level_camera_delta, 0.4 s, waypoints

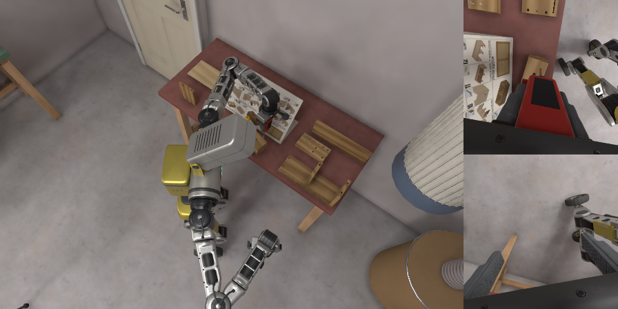R 113 1379 209, -1 100 0, -100 -1 9, 110. L 145 1270 771, -1 100 0, -71 -1 -71, 42. Base. Camera 1580, -2 90 43, 100 2 0

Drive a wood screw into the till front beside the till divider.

R499500501500500500500 L498498501500500500490 B537498462
